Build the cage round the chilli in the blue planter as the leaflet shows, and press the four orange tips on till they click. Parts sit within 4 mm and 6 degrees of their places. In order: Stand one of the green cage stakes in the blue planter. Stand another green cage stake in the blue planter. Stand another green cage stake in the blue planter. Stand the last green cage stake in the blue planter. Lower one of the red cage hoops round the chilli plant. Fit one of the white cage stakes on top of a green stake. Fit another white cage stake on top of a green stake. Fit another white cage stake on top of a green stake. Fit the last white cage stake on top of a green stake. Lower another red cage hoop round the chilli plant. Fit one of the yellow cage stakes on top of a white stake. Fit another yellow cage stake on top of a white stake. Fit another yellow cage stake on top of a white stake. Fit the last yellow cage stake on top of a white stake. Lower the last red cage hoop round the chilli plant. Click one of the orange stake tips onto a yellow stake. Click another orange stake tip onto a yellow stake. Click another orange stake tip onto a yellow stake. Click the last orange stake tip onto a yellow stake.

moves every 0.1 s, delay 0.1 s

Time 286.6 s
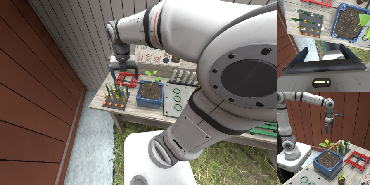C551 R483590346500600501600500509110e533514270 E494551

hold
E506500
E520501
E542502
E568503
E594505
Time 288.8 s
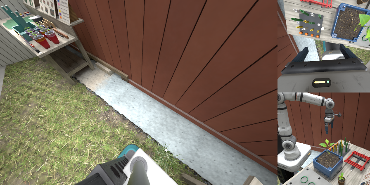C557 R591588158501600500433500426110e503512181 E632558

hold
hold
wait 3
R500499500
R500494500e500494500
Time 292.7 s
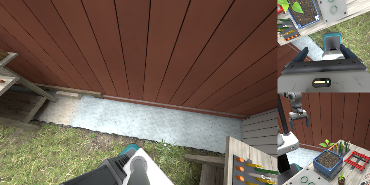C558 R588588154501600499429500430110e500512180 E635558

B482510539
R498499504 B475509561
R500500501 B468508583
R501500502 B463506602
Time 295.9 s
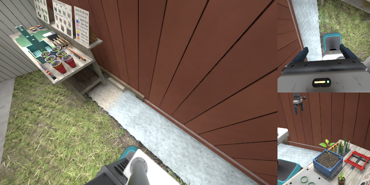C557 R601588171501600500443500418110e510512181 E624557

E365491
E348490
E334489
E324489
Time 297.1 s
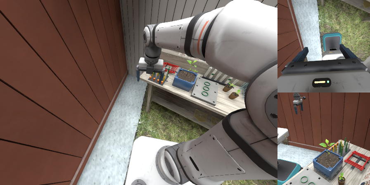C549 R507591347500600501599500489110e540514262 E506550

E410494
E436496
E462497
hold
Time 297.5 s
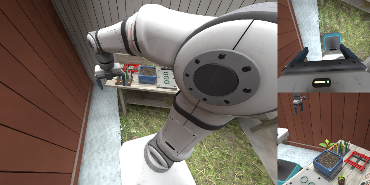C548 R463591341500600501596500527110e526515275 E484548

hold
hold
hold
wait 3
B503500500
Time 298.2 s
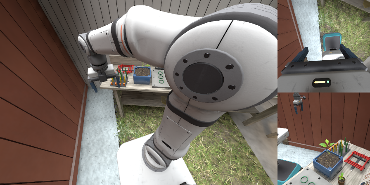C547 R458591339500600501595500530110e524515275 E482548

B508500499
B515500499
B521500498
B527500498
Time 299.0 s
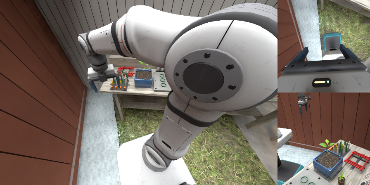C547 R458591339500600501595500530110e524515276 E482548

B550500496
B553500496
B554500496
B555501496
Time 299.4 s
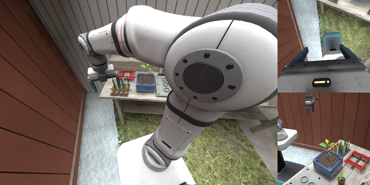C547 R458591339500600501595500530110e524515276 E482548

B555500495
B554500494
B553500495
B550500496
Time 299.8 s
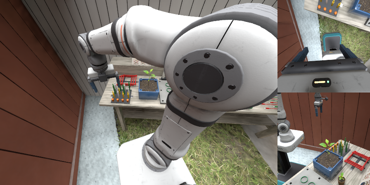C548 R458592339500600501595500530110e524515275 E482548

B547500496
B543500497
B538499498
B533499499
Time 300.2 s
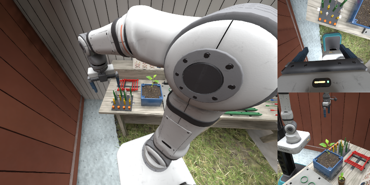C548 R458592339500600501595500530110e524515275 E482548

B527499500
B521499502
B515499502
B508499502
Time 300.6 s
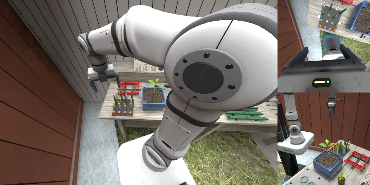C548 R458592339500600501595500530110e524515275 E482548

hold
hold
hold
hold
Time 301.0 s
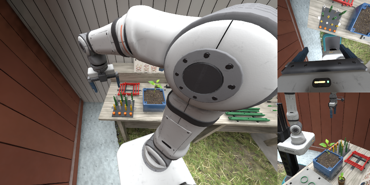C547 R458591339500600501595500530110e524515276 E482548

R500492500500500500460 B500500500
R501484501500501500460
R505482508500502500460
R509486516500503500460
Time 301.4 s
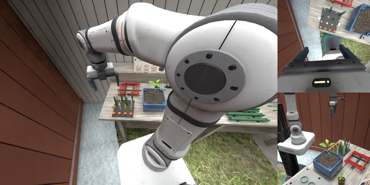C547 R458588339500600501595500530103e524515275 E482548

R515498526500504500460
R519511534500505500460
R522521538500506500460
R522527539500506499464
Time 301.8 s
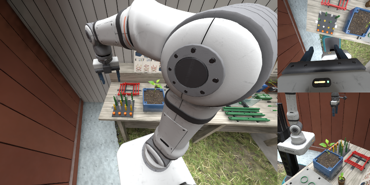C547 R464587349499600501597501524067e522515278 E482548

R522530538500506499500
R522532537500506500500
R521534536500506500500
R520536534501507500500
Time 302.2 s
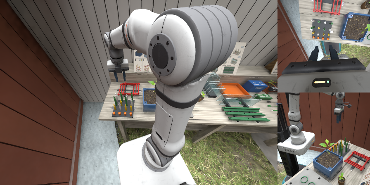C547 R474599365500600500599500516031e518516288 E482548

R518539532501507499500
R516541528501506499500
R513545524500506500500
R511547519500506500500
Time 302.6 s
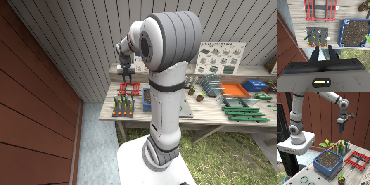C547 R481615379500600500600500506031e514519301 E482548

R508546513500506500500
R505541508501505500500
R503531503501504500500
R501520501
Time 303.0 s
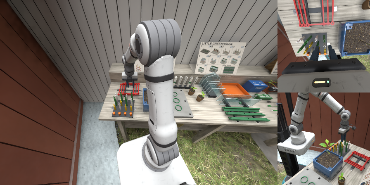C548 R485634385500600499600500498031e511524313 E482548

R500509500
hold
hold
hold
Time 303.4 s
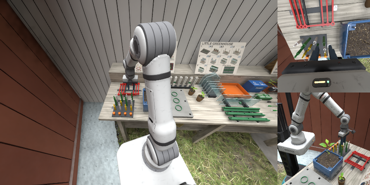C547 R485640386500600500600500496031e511526316 E482548

R500508498
R500517496
R501526495
R501531497500501500500
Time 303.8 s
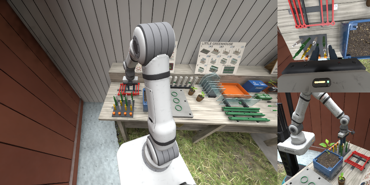C547 R485643385500600500600500496031e510526317 E482548

R501535498
R500533500
R500527500
R500520499
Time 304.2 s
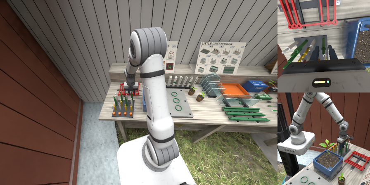C547 R485657384500600500600500495031e507531325 E482548

R500511499
hold
hold
R500499500500500500469
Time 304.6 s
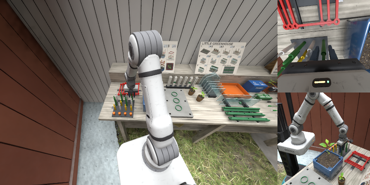C547 R485663384500600500600500495031e506533328 E482548

hold
hold
hold
hold
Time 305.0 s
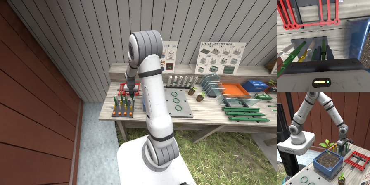C547 R485663384500600500600500495015e506533328 E482548

hold
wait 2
R500492500
R500482500
R500469500500502500500
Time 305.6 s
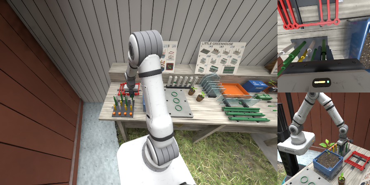C548 R485662384500600500600500495014e506533327 E482548

R501458500500504500500
R502450501500506500500
R504446501500507500500
R506445502500508500500
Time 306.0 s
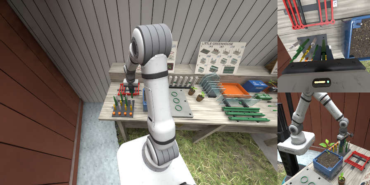C547 R486645384500600500599500490014e510527318 E482548

R508446502499508499500
R511447502499508499500
R514447503500508500500
R518448504500508500500
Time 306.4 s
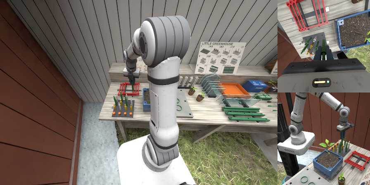C547 R489622385500600500598500478014e515521306 E482548

R522450505500508500500
R527453507500508500500
R531456507500508500500
R537460508499508499500
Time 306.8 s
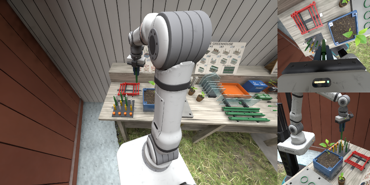C547 R499600387500600500594500467014e520519299 E482548

R541465509499508499500
R545471510500508500500
R549476509500508500500
R551481510500508499500
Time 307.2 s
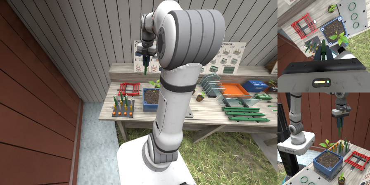C547 R516585390500600500590500456014e524518298 E482548

R552488511500508499500
R551502511500508499500
R548517510500508500500
R538533508500508500500
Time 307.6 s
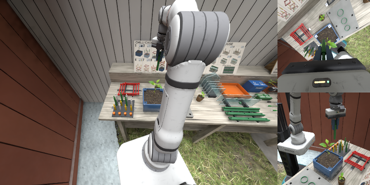C547 R537580394500600500584500445014e529519303 E482548

R528544506500508499500
R519551503501508499500
R512553502501508499500
R507550501500508500500
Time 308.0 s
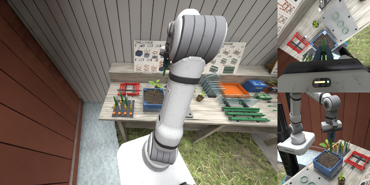C548 R551598397500600500577500436014e533521308 E482548

R504545500500507500500
R502534500500505500500
R500521499500503500500
R499510499
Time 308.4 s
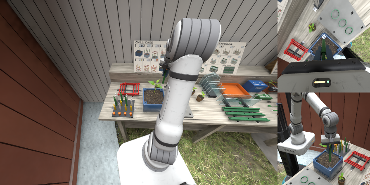C548 R553617397500600499570500428014e535524314 E482548

hold
hold
hold
hold
R501508500
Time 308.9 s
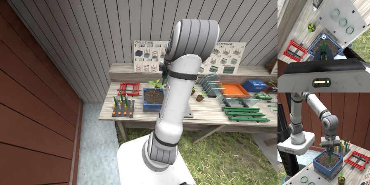C547 R553619397500600499569500428014e535524314 E482548

R501517500
R501523499
R500524499
R500521499
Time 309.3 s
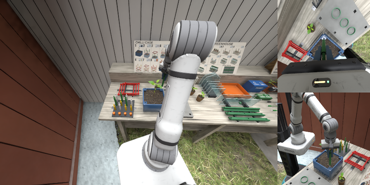C548 R553625397500600499569500428014e535525317 E482548

R500516500
R500512500
R500510500501501499500
R500506500
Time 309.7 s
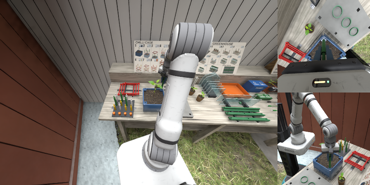C547 R553633397500600499569500428014e536527320 E482548

R500502500
hold
hold
R501501500500499500517
hold
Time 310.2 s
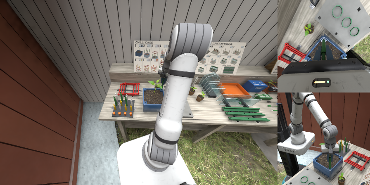C547 R553634397500600500568500427014e536527320 E482548

R501501500500500500500
hold
hold
hold
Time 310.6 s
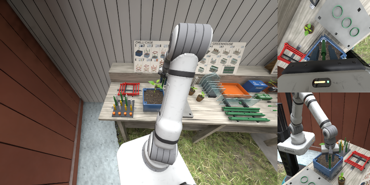C547 R553635397500600500569500427031e536527320 E482548

R500495500
R499487500
R500476500
R500467500
R499460500500499500500
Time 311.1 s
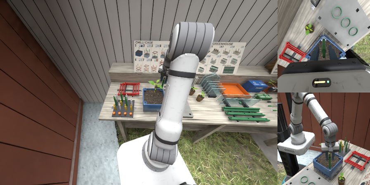C547 R553629397500600500569500428031e536526318 E482548

R497456499500496500500
R489455497500493500500
R477456493500491500500
R464463489500490500500
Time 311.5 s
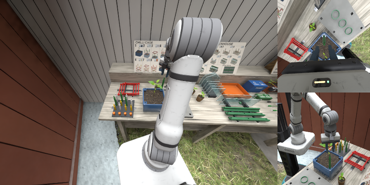C547 R551611397500600500573500431031e533522311 E482548

R454475486500489500500
R449488485499489501500
R447497484499489501500
R446504483499490500500
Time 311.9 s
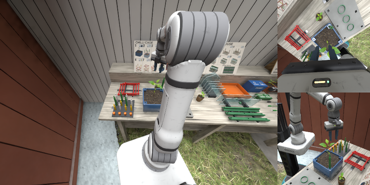C547 R533600391500600500582500443031e527519302 E482548

R446508483500490500500
R446511484500489501500
R447513484500489501500
R448516484500490501500
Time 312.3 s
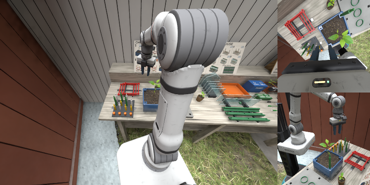C547 R510603384501600500590499457031e522518296 E482548

R449520484500490501500
R452527485499490500500
R456533487499489500500
R462540489500489501500
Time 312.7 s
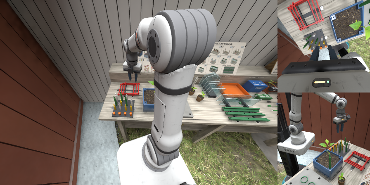C547 R489611378501600500596499471031e517518297 E482548

R470546490500490501500
R478549493500490501500
R485549496500491501500
R492541497500492501500
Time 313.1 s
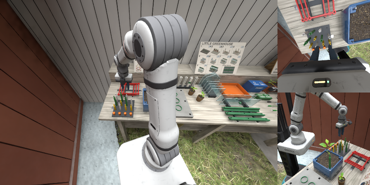C547 R475630374501600500599499487031e510521304 E482548

R497529498500495501500
R500516499500497500500
R500506500
R500501500
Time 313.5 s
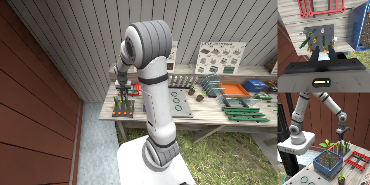C547 R473643373500600499600500495031e506524311 E482548

hold
hold
R500507500
R500514499
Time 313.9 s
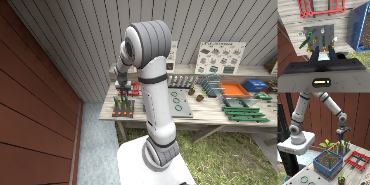C547 R473643373500600500600500495031e506524311 E482548

R500522499
R500528499
R500530499
R500529500
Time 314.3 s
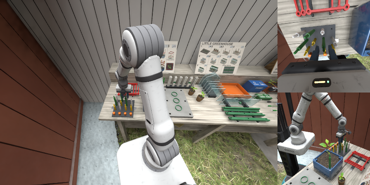C547 R473654373501600499600499495031e503527316 E482548

R501523500
R501516500
R500508499
hold
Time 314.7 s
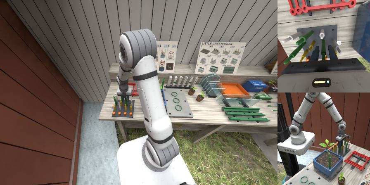C547 R473663373500600499600499495031e500531322 E482548

R500500500
R500500501501500500469
hold
hold
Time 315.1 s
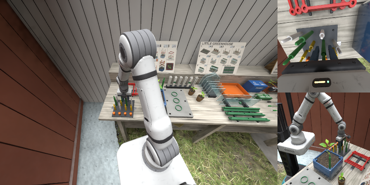C547 R473663373500600500600500495031e500531322 E482548

hold
hold
hold
hold
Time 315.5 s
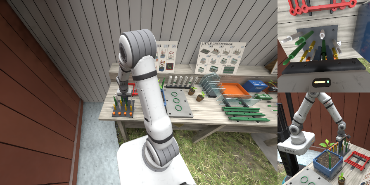C547 R473663373500600500600500495014e500531322 E482548

hold
R500492500
R500482500
R500470499500498500500
R501461499499496500500
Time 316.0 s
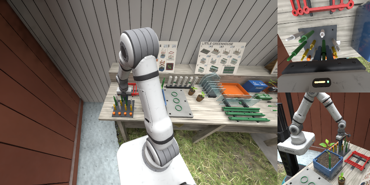C547 R473658373500600500600500495014e501530320 E482548

R503453500499494500500
R506448500500493500500
R509446499500492500500
R512447498500492500500
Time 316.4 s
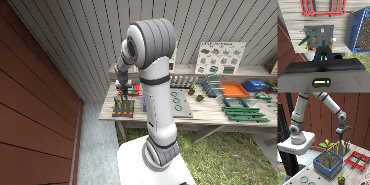C547 R475638372500600500600500505014e507523309 E482548

R515449498500492500500
R519451497499492500500
R524453496499492500500
R528454496500492500500
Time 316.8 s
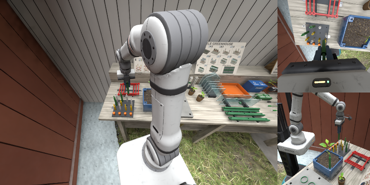C547 R482616371500600500599500517014e515518296 E482548

R532457496500492500500
R535460495500492499500
R539465495500493499500
R542467494500493500500
